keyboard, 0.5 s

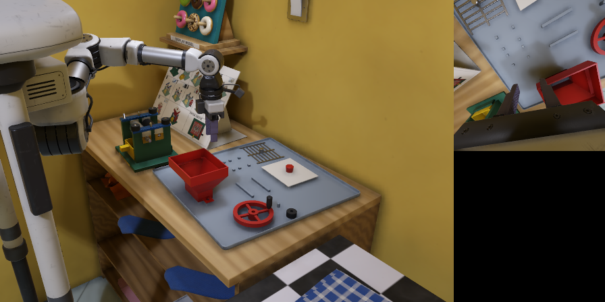R -44 547 1180, 0 100 0, 30 0 -95, 42. Base. Camera 693, 0 46 89, 100 -1 0

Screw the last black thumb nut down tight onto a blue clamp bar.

> d85 f16 s86 q36
